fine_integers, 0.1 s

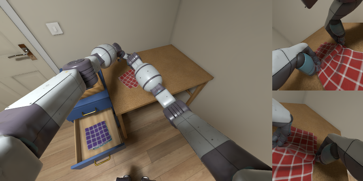R 835 -35 845, -1 0 -100, 51 -86 -1, 0, tips 19 53 153, 24 69 156, 6 60 154. L 950 80 850, 6 -13 -99, -40 90 -14, 0, tips 21 -53 151, 30 -69 154, 6 -66 153. Base. Head 3 52. Camera 157 4 1493, 62 4 -78, 6 -100 0
83453,-3504,84546,-30255,-8324,218,0,1856,5293,15302,2437,6889,15575,570,5972,15388,94997,7978,84974,-6492,30351,-2126,0,2132,-5278,15135,3028,-6874,15425,642,-6585,15258,0,0,0,604,9013

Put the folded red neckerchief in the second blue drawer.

83447,-3448,84722,-30222,-8473,175,0,2436,7957,14175,2826,4638,14661,665,5211,14955,94968,7983,84890,-6497,30355,-2126,0,2416,-7151,14372,2924,-5387,14774,666,-6128,15037,5,-7,0,596,9005
